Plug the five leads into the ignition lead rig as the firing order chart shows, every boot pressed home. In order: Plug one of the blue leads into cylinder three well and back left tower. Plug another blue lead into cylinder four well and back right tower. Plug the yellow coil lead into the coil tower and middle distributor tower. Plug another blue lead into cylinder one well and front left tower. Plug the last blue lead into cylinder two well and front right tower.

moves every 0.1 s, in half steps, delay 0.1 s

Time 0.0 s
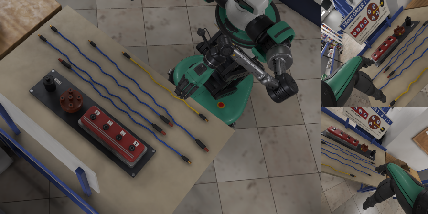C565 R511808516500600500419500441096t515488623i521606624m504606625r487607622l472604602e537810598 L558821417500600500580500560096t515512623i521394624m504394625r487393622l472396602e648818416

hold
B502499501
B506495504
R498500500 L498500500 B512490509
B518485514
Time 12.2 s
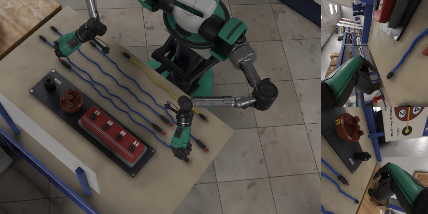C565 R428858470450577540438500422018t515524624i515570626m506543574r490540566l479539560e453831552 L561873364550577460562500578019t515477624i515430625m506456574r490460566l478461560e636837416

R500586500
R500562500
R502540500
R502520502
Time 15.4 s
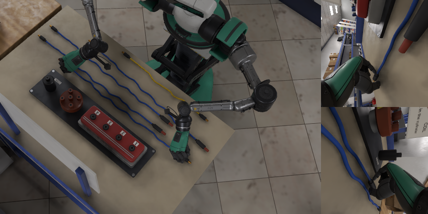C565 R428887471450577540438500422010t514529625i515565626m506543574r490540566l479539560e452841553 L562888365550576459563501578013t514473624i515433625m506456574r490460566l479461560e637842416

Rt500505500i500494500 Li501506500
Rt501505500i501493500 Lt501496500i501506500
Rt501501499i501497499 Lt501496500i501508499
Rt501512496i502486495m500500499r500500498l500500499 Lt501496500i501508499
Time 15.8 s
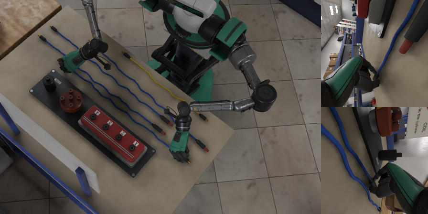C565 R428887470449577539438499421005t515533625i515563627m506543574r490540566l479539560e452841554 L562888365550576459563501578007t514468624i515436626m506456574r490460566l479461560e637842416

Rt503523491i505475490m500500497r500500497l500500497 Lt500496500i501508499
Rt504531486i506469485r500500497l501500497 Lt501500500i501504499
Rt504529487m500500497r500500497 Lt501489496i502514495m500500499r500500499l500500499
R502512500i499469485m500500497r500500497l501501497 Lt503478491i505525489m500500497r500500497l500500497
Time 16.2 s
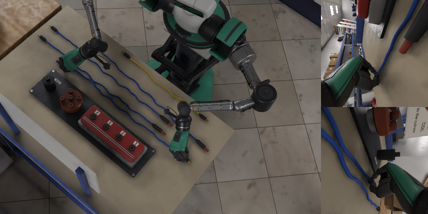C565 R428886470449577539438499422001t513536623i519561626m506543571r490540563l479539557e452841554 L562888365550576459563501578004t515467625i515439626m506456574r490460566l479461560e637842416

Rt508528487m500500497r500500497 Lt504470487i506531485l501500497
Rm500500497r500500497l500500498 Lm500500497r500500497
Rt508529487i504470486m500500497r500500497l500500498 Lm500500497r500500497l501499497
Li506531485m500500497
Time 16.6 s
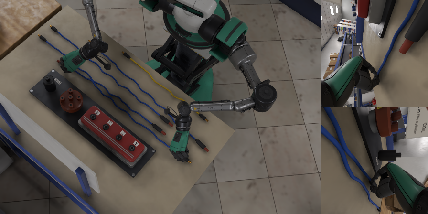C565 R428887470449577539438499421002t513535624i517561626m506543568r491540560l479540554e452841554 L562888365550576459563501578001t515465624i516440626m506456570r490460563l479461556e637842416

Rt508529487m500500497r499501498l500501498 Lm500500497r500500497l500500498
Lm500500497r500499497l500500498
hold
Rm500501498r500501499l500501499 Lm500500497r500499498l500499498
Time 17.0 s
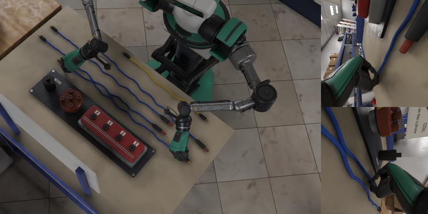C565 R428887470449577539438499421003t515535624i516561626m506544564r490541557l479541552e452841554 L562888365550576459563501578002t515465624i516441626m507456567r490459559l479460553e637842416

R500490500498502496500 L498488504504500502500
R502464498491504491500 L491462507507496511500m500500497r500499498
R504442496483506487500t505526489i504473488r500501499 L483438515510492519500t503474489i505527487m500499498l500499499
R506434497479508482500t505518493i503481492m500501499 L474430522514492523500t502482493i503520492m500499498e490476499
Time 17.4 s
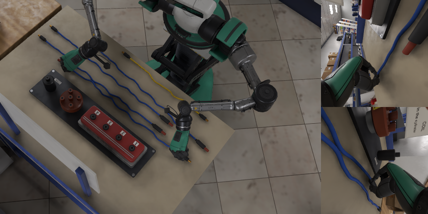C565 R428882470453580537437498423003t515535624i516561626m506545563r490542557l478542551e452840555 L561883366546580462561502579002t515465624i516441626m507456563r490458557l479459552e637840417

R504436496478510480500t504513496i501486495r500501499 L468432525516490525500t502487496i502515495r499499499l500499499e488472499
R500436496476512478500r500501499 L464436527518488528500
R498438496474512476500 L461438529518488530500
R500440498474512476500t503515495m500500501 L463440531517490532500
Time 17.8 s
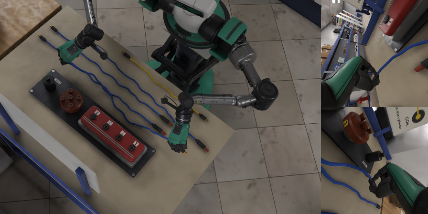C565 R430869469469592525431496428005t516533624i515561625m506545562r490543556l478542551e452837558 L553869372532592475554504584003t515466624i516441626m507455562r490457556l478458551e634835416

R500438500474512478500 L463438529517488532500
R500438500474512478500 L463440529520488530500
R500442498474512476500 L461442531520488530500
R500446498474512476500e503488512 L459446533517488532500
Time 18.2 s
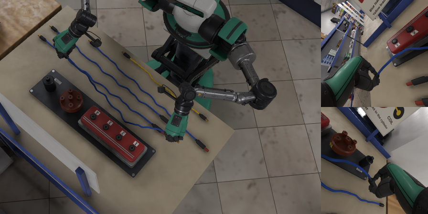C565 R430856468487599508424496435005t517534624i515561625m506545562r490543555l478542551e453835561 L544856378511599489546504589003t515466624i516441626m507455562r490457556l478458551e631833415

R500452496474512478500 L453454536517488532500
R502458496472512478500 L446462542518490530500e478482498
R504466494472512476500t500515495 L444468545518490530500
R504470494474510476500 L440468549517488532500m500500501
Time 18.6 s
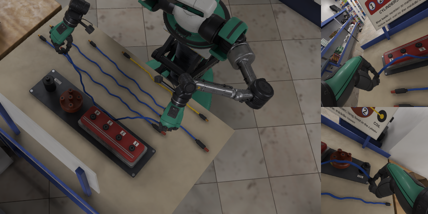C565 R431846466505599489418498443005t517534624i515561625m506545562r490543555l478542551e453834564 L532847387488599502537503593003t515466624i516441626m507455562r490457556l478458551e626829415

R504474494474510478500 L440472549517488532500
R504472494474512478500 L440472547517488532500
R504472494474512476500 L440472547517488532500t502484495i503516494
R504470494472512476500 L440472549517488532500t502481493i504519492
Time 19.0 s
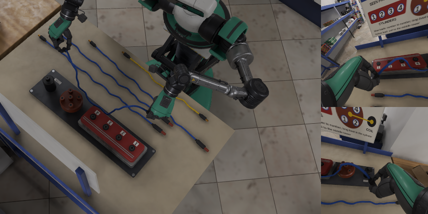C565 R433840464520593469413502450005t516534624i515561625m506545562r490543555l478542551e454835567 L518840397465593511528499596003t515466624i516441626m507455563r490457556l478458551e619829414

R506472495472512478500 L440474549518488530500t502484495i503516494r500499500e472492500
R506474495474510478500 L438474549518490530500t502481493i502519492
R504476496478508478500 L434474549516488527500t502478492i502521491
R502480500482506478500 L428480546512488523500t502475490i504524489
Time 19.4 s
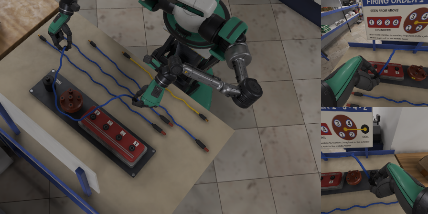C565 R435834462532581450411508456005t517534624i515561625m506545562r490543555l478542551e454836570 L503834408445581518521492598003t516466624i516441626m507455563r490457556l478458551e611828414

R500486504488502481500 L420486545509488517500t502473488i505527487
R495490508493498483500 L412490545505486510500t503470486i504530485e416480517
R493494509497494486500t500514495e502496504 L406494544503486506500t504473488i503527487e405474526
R493494511499494486500 L404494544502486504500t506471487i505529486e403476536
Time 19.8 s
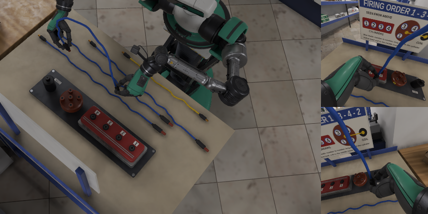C565 R435831463542572444412517456005t516534624i515561625m506545562r490543555l478542551e454837571 L485831417434574517512488599002t514465624i517441626m507455563r490457556l478458551e594824417

R495496512501494488500 L404496540502486502500e404480544
R497502510501492488500 L407498536502486502500e407484550
R496514506503494486500 L416506523502488502500e420492549
R492534499507496487500 L427518504504492500500
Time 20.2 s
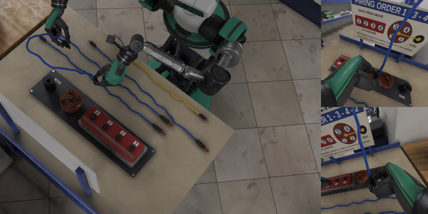C565 R434831465552567447416526452005t516534624i515561626m506545562r490543555l478542551e454837571 L464830424432572512503487599002t515465624i516441626m507455563r490457556l478458551e574821427

R493556493511498487500 L440530479506494497500
R493574489513500487500 L451540460506498495500
R491580487515500489500 L458544452504500496500
R491580485515500489500 L462546453502500498500
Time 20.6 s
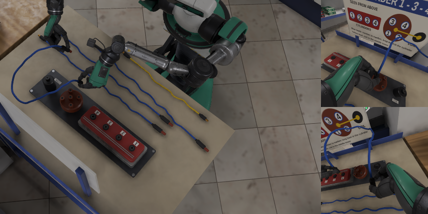C565 R432844464559566453420538454004t516534624i515562626m506545563r490543555l478542551e453840569 L452837419434574513499482598002t517465624i516441626m507455563r490457556l478458551e563825434

R493578485513500491500t499513496i503484495 L465548461498500502500
R495574486508500495500 L472552472489500509500
R499564484504500498500 L479552482483498515500e507524485
R501554484 L487552491478498518500
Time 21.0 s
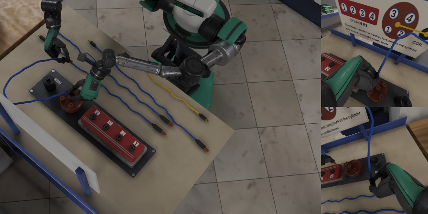C565 R431860461563566459423546457004t516534624i516562626m506545563r490543555l478542551e453843566 L444848412431572510500486599002t517465624i516441626m507455563r490457556l478458551e561830434

R501540488 L490542495478500518500t500478491i504523490m500500499
R501530492 L494532499483500515500t499486495i503515494r500500499
R500516496 L496518500491500509500t499487496i501514495
R502506498
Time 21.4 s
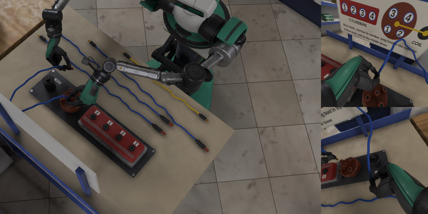C565 R431869458563566459423547457004t515534624i516562626m506545563r490543555l478542551e453845565 L442856411424565500500500600003t515465624i518440626m507455562r490457556l478458550e563835431

hold
hold
hold
hold
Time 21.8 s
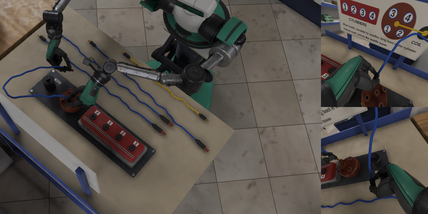C565 R431869458563566459423546457004t515534624i516562626m506545563r490543555l478542551e453845565 L442857411423564500500500600003t515466624i516440626m507455562r490457555l478458550e563835431

hold
L502498500498500500500
R500496500
hold
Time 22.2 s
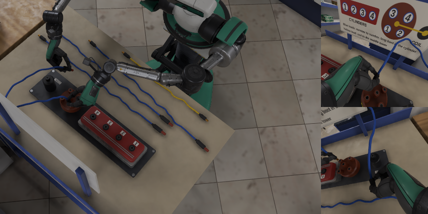C565 R431869458563566459423546457004t515534624i516562626m506545563r490543555l478542551e453845565 L442856411423564500500501600003t515466624i516440626m507455562r490457555l478458550e563835431

hold
hold
hold
hold
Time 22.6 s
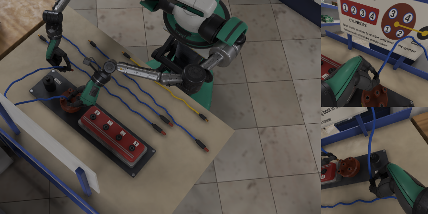C565 R431869458563566459423546457004t515534624i516562626m506545563r490543555l478542551e453845565 L442856411423564500500501600003t515466624i516440626m507455562r490457555l478458550e563835431

hold
hold
hold
Rt502513496
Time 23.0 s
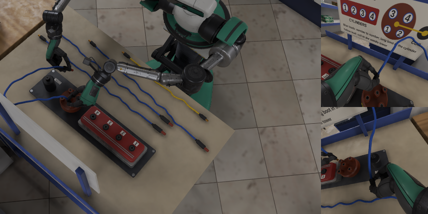C565 R431869458563566459423546457004t515534624i516562626m506545563r490543555l478542551e453845565 L442856411423564500500501600003t515466624i516440626m507455562r490457555l478458550e563835431

hold
hold
hold
hold
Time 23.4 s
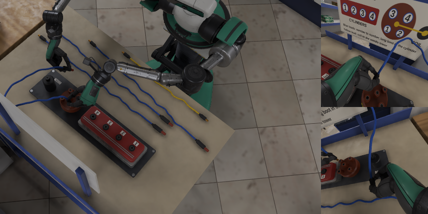C565 R431869458563566459423546457004t516534624i516562626m506545563r490543555l478542551e452845565 L442856411423564500500501600003t515466624i516440626m507455562r490457555l478458550e563835431

hold
hold
hold
hold
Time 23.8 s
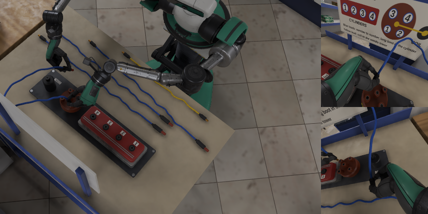C565 R431869458563566459423546457004t516534624i516562626m506545563r490543555l478542551e453845565 L442856411423564500500501600003t515466624i516440626m507455562r490457555l478458550e563835431

hold
hold
hold
hold
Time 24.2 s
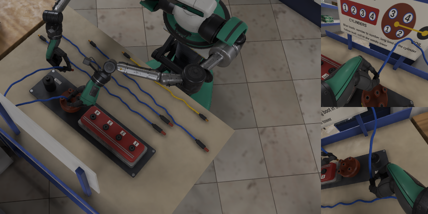C565 R431869458563566459423546457004t516534624i516562626m506545563r490543555l478542551e453845565 L442856411423564500500501600003t515466624i516440626m507455562r490457555l478458550e563835431

hold
Rt499513496
hold
hold
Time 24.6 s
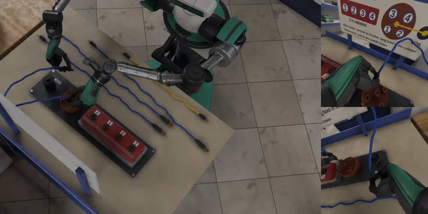C565 R431869458563566459423546457004t516534624i516562626m506545563r490543555l478542551e453845565 L442856411423564500500501600003t515466624i516440626m507455562r490457555l478458550e563835431

hold
hold
hold
hold
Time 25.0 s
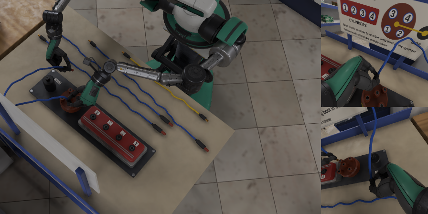C565 R431869458563566459423546457004t515534624i516562626m506545563r490543555l478542551e453845565 L442856411423564500500501600003t515466624i516440626m507455562r490457555l478458550e563835431

hold
hold
hold
hold
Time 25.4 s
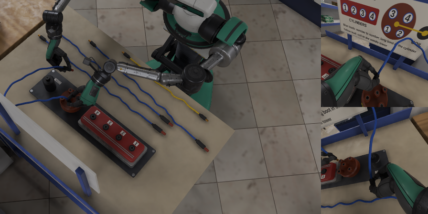C565 R431869458563566459423546457004t515534624i516562626m506545563r490543555l478542551e453845565 L442856411423564500500501600003t515466624i516440626m507455562r490457555l478458550e563835431

hold
hold
hold
hold
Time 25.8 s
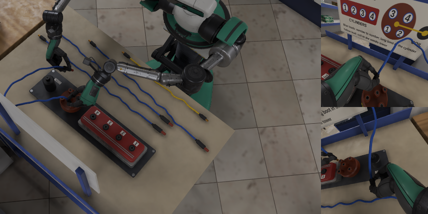C565 R431869458563566459423546457004t515534624i516562626m506545563r490543555l478542551e453845565 L442856411423564500500501600003t515466624i516440626m507455562r490457555l478458550e563835431

hold
Rt502513496i502484494
hold
Lt502486495m500500501
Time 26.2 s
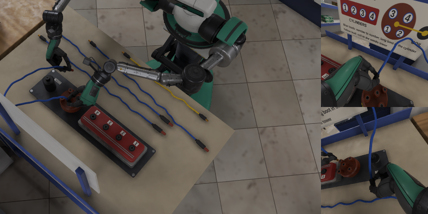C565 R431869458563566459423546457004t516534624i516561626m506545563r490543555l478542551e453845565 L442856411423564500500501600003t515466624i516440626m507455562r490457555l478458550e563835431

hold
hold
hold
hold
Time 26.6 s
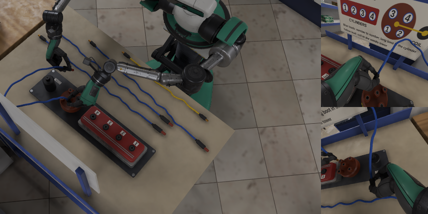C565 R431869458563566459423546457005t517534624i516561625m506545563r490543555l478542551e453845565 L442856411423564500500501600003t516466624i516440626m507455563r490457555l478458550e563835431

Rt499513496
hold
hold
hold
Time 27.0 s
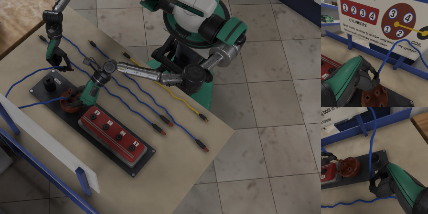C565 R431869458563566459423546457005t516534624i516561625m506545563r490543555l478542551e453845565 L442856411423564500500501600003t516466624i515440626m507455563r490457555l478458550e563835431

hold
hold
hold
hold
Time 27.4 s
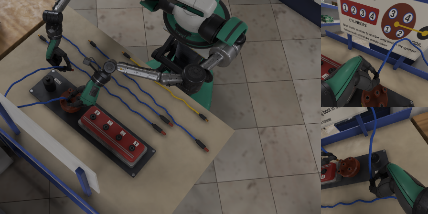C565 R431869458563566459423546457005t516534624i516561625m506545563r490543555l478542551e453845565 L442856411423564500500501600003t516466624i515440626m507455563r490457555l478458550e563835431

hold
hold
hold
Lt500486496
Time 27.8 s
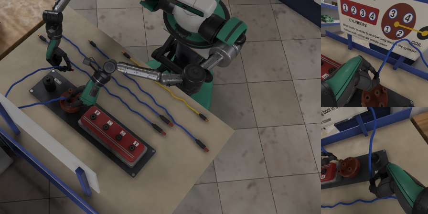C565 R431869458563566459423546457005t516534624i516561625m506545563r490543555l478542551e453845565 L442856411423564500500501600003t516466624i515440626m507455563r490457555l478458550e563835431

hold
hold
hold
hold
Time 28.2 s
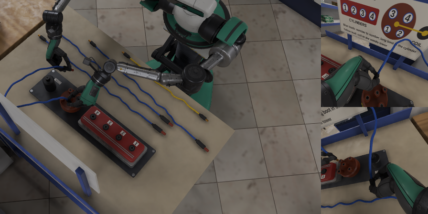C565 R431869458563566459423546457005t516534624i516561625m506545563r490543555l478542551e453845565 L442856411423564500500501600003t515466624i515440626m507455563r490457555l478458550e563835431

hold
hold
hold
hold
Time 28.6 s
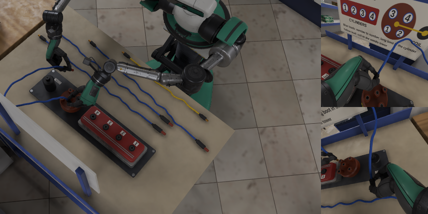C565 R431869458563566459423546457005t516534624i516561625m506545563r490543555l478542551e453845565 L442856411423564500500501600003t515466624i516440626m507455563r490457555l478458550e563835431

hold
hold
L504502502493500509500
L506506504487500517500
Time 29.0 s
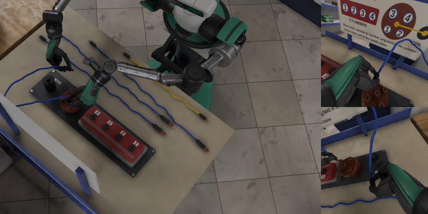C565 R431869458563566459423546457005t516534624i516561625m506545563r490543555l478542551e453845565 L442856411423564499500501600003t515466624i516440626m507455563r490457555l478458550e564835430

L506508504487500517500t501485494i503516494
L504506504489500513500t500486495i502515495
L502504504493500507500
L500500504498500504500
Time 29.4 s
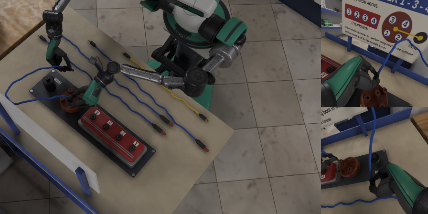C565 R431869458563566459423546457005t516534624i516561625m506545563r490543555l478542551e453845565 L443858411417555494500511599003t514466624i515440626m507455563r490457555l478458550e566837428

hold
L502498500
hold
hold
